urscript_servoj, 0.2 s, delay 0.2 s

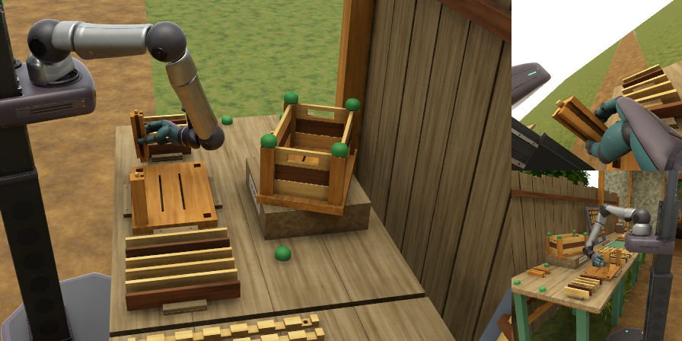R joints 44 83 22 87 5 84 -76, 274 -26 132, -93 24 -27, 25 97 0, 29, tips 15 24 124, 24 68 125, 6 68 125, -10 43 56, -22 42 51. Torso joints 839. Base. Camera -93 -1647 977, 36 78 -51, 91 -42 1
servoj([0.7733, 1.4563, 0.3894, 1.5198, 0.0921, 1.4701, -1.3306])
rq_move(178)
set_thumb([0.015, 0.024, 0.124])
set_index([0.024, 0.068, 0.125])
set_middle([0.006, 0.068, 0.125])
set_ring([-0.010, 0.043, 0.056])
set_little([-0.022, 0.042, 0.051])
set_torso([0.839])
set_base([0.000, 0.000, 0.0000])

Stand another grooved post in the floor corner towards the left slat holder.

servoj([0.7777, 1.4885, 0.3645, 1.5064, 0.0815, 1.4976, -1.3273])
rq_move(218)
set_thumb([0.017, 0.042, 0.119])
set_index([0.023, 0.058, 0.123])
set_middle([0.006, 0.059, 0.122])
set_little([-0.021, 0.041, 0.052])
